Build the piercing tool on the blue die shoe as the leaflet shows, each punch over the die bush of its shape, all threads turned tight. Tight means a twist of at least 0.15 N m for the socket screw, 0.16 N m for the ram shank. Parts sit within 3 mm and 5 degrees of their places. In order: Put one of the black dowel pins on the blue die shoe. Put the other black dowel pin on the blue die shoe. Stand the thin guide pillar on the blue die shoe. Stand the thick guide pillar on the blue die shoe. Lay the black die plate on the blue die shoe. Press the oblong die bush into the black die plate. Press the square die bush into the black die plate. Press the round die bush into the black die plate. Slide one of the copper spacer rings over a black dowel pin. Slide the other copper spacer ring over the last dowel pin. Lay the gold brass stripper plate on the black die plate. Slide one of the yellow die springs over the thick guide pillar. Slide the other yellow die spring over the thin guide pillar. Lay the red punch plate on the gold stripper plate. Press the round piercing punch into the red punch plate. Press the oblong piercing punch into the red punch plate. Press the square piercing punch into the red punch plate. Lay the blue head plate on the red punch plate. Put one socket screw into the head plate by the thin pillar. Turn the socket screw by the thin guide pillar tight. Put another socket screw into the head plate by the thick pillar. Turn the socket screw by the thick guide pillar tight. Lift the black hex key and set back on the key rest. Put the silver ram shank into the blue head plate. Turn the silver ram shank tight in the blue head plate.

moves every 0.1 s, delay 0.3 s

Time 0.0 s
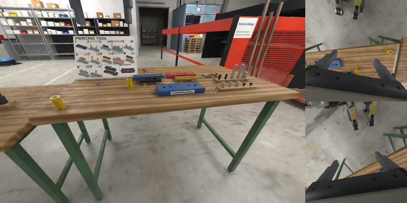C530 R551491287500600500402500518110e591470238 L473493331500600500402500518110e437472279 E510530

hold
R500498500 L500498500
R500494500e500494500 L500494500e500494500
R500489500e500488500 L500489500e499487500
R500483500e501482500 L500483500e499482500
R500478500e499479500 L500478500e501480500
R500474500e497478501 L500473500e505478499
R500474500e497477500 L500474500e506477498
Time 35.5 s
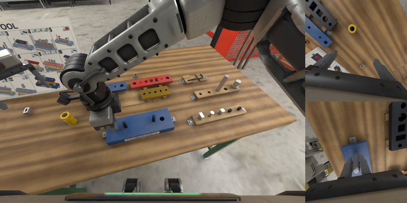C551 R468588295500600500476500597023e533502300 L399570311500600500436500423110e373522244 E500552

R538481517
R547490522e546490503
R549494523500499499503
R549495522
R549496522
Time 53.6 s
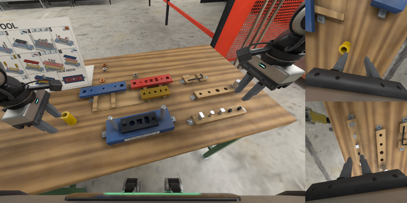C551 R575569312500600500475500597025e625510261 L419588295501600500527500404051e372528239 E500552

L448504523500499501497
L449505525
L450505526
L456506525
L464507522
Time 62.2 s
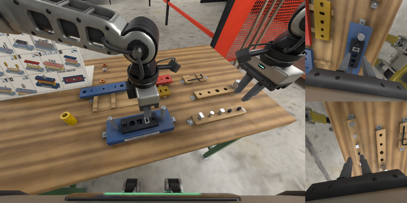C551 R575570312500600500475500597025e625510261 L496576302500600500525500403034e426506303 E500552

hold
hold
B500500496
B500500486
B500500472
R501500499 L501500500 B500500458
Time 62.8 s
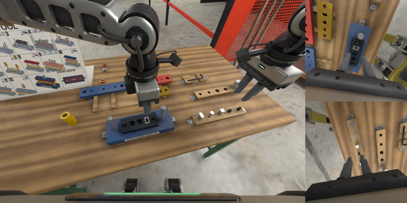C551 R575570312500600500475500597025e625510261 L496572302499600500525500403034e426503302 E500552

B500500446
L501500500 B500500437
R501500500500501500500 L501500500 B500500430
B500500427
B500500427
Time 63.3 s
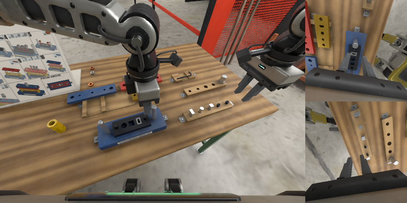C551 R575570312500600500475500597025e625510261 L497572302500600500525500403034e426503302 E500552

B500500430
B500500436
B500500445
B500500457
B500500471
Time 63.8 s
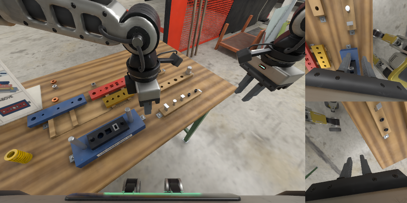C551 R575570312500600500476500597025e625510261 L497572302499600500525500403034e426503302 E500552

R499500500 L499500500 B500500486
R498500501
L499500500
hold
R501500500500499500500
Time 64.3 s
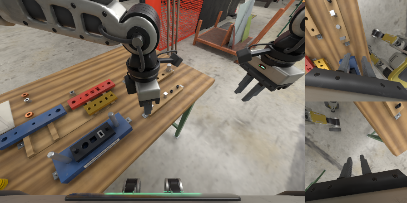C551 R575570312500600500476500597025e625510261 L497572302499600500525500403034e426503302 E500552

hold
hold
L491498504500499501500
L480497509500497502500
L468499514499495503500
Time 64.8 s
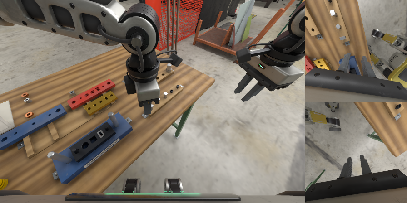C551 R575570312500600500475500597025e625510261 L497572302499600500525500403034e426503302 E500552

L458503518498494504500
L453506521498493504500
L451508522499493504500
L451509522499493504500
L452509522498493505500e475505485
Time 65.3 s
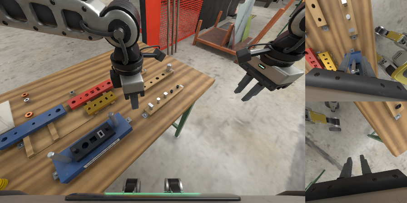C551 R575570312500600500475500597025e625510261 L484572308496600499531500405034e416504298 E500552

L452509521498493505500e480504486
L452509521498493505500
L452511521498494504500
L452512522498494504500
L452512522498493504500
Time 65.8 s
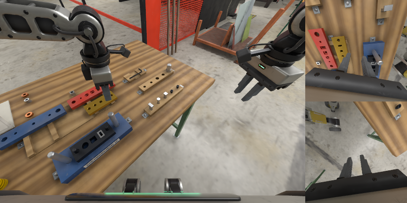C551 R575570312500600500475500597025e625510261 L458577319489599494543500410034e401508290 E500552

L452512521498493505500
L453512520498493505500e495504496
L453512521498493504500
L454513521498493504500
L455515520498494504500
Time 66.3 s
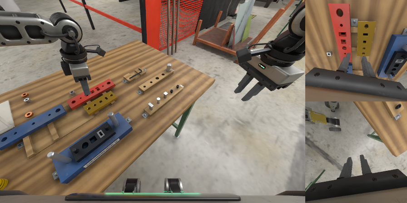C551 R575570312500600500475500597025e625510261 L432583331482598488554499416034e394514285 E500552

L461514518498495503500
L469513514499496503500
L480512509500497502500
L489511505500498501500
L495508503
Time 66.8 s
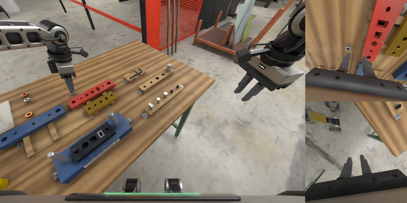C551 R575570312500600500475500597025e625510261 L408590341478596481564499423034e394518287 E500552

L499505501
hold
hold
hold
L500508500
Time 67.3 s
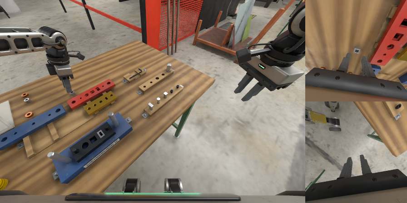C551 R575570312500600500475500597025e625510261 L402595344477595479566500425034e396521289 E500552

L500516500
L499517500
L500513500
L500507500
hold
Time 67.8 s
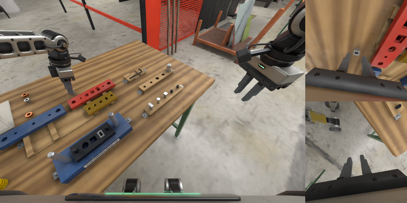C551 R575570312500600500475500597025e625510261 L402598344477595480566500425034e396523289 E500552

hold
L500500500500500500466
hold
hold
hold
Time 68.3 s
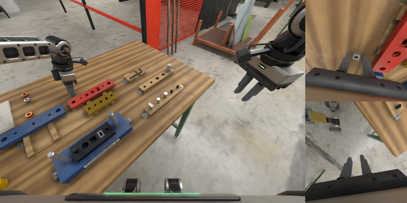C551 R575570312500600500475500597025e625510261 L402602344477595480566500425034e397524290 E500552

L500498500
L501489498
L504480495
L514477483
L524479470e486484484
L530482462500499500500e486485483
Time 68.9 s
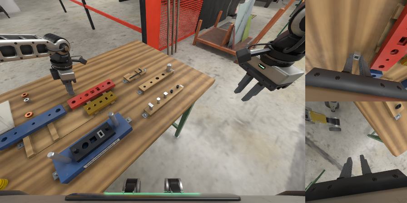C552 R575570312500600500475500597025e625510261 L402599343477595480566500425018e396523289 E500552

L532484459e488489484
L533487458499499500500e491492487
L534489458
L534490458499498500500
L534491457
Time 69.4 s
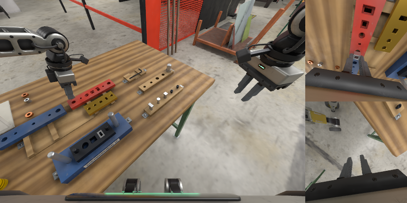C551 R575570312500600500475500597025e625510261 L416589326477595481567501426018e389516281 E500552

L534492457
L535493457499499499500
L535494458e508494508
L533496459499498500500e510491511
L529499463
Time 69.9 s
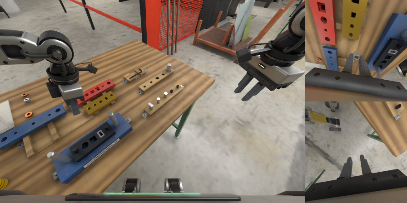C551 R575569312500600500475500597025e625510261 L434584304477595480568501427018e387513278 E500552

L525501469
L518505478
L511507487
L504507495
L501504499
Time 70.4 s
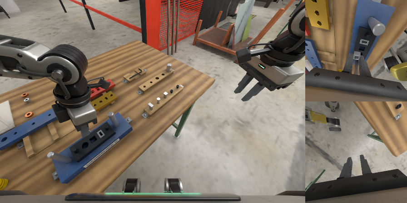C551 R575570312500600500475500597025e625510261 L449583285477595479569501428018e393511283 E500552

L500502500
hold
hold
hold
hold
L501507501
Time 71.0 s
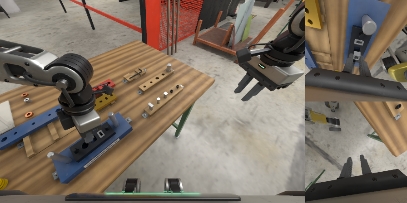C551 R575570312500600500475500597025e625510261 L451585283477595478569500428018e395512286 E500552

L501513501500499499500
L500513501
L500510501
L500508500
L500507500
hold
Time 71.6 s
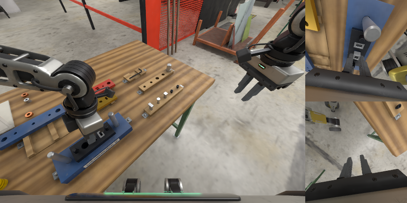C551 R575570312500600500475500597025e625510261 L451590283478595478570499429018e395514287 E500552

hold
hold
L500500500501500500510
L500500500500500500507
L500500500500500500500
hold
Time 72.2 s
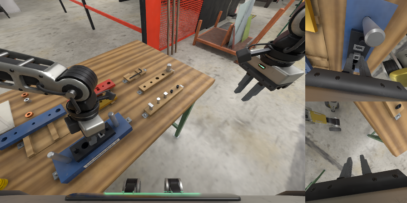C551 R575570312500600500475500597025e625510261 L451592283478595478570500429018e395516287 E500552

L497497501
L492490504500501500500
L480488511500502500500
L466490518500503500500e476497471
L455494522500503500503e474501465
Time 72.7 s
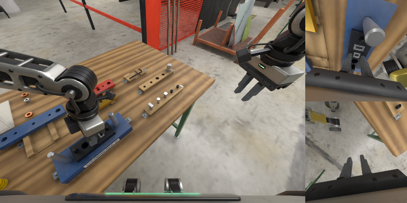C551 R575570312500600500475500597025e625510261 L451592283478595479570500429025e395515287 E500552

L451497524500503500500e475505464
L450499525500504501500e479508468
L450499526500504501500e485506473
L450500526500504501500
L450501526500504501500
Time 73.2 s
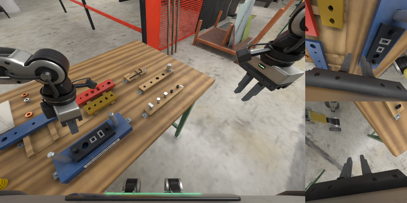C551 R575570312500600500475500597025e625510261 L432588292478595480567500426028e383515271 E500552

L450501526500504501503
L451502526500505500500
L451502526501505500500
L450502526501504501500
L450503526500504501500
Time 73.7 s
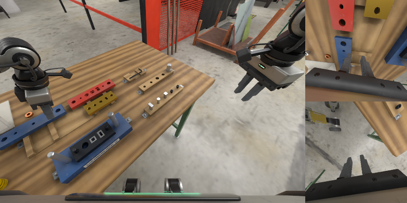C551 R575570312500600500475500597025e625510261 L406588306476595481561499421028e377519260 E500552

L450504527500504501500
L451504526501504501500
L452505526501504501503
L455506525501504500500
L461507522501504500500
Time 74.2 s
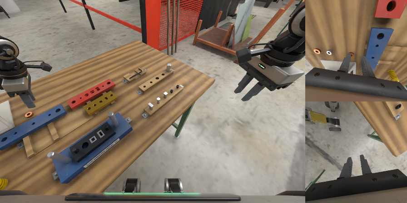C551 R575570312500600500475500597025e625510261 L379589319475595482555499417031e377520260 E500552

L471508517501503501500
L482509512
L491509507
L497506503
L500503501
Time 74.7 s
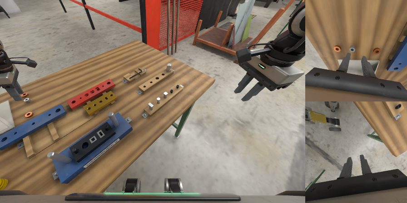C551 R575570312500600500475500597025e625510261 L357592330474595484550499413034e381522269 E500552

hold
hold
hold
L500509500500501500500
L500516500
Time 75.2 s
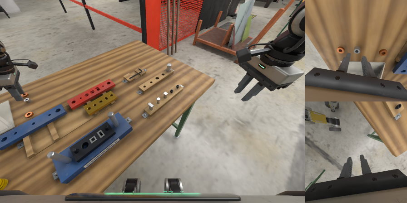C551 R575570312500600500475500597025e625510261 L354595332473595485550500413034e382523272 E500552

L500517501499501500500
L500513500
L500507500
hold
hold
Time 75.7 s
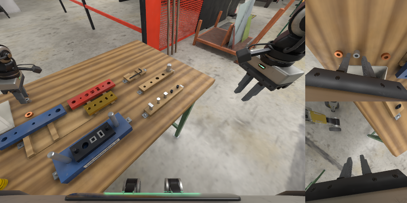C551 R575570312500600500475500597025e625510261 L354600332473595485549500413034e383525273 E500552

L500500500500500500466
hold
hold
hold
L501499500
L505492497500499500500
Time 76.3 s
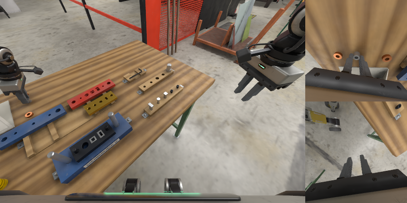C551 R575570312500600500475500597025e625510261 L354602332473595485548500413019e383526274 E500552

L511485493500498500500
L524483485500496500500
L537485478500494500500
L544487474500493500500
L547488472500492500500
L547489471499492500500
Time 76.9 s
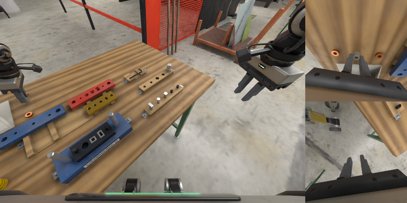C551 R575570312500600500475500597025e625510261 L360597329474595484551500414019e380523269 E500552

L547490471499492499500e496497488
L548491472499491499500
L548491471499491499500
L548492471499492500500
L548492471500492500500
